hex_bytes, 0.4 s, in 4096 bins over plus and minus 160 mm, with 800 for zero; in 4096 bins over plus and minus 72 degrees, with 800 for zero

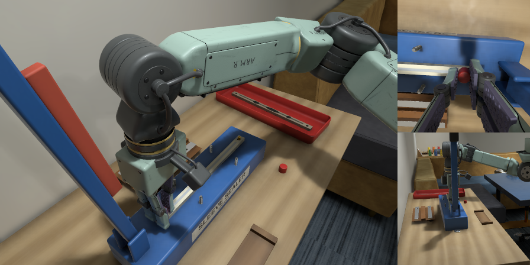R -67 373 256, -1 100 0, -56 -1 -83, 16. Base. Camera 461, -1 63 77, 100 2 0

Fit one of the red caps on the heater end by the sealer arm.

7FE7FE827800800800EDF800800800
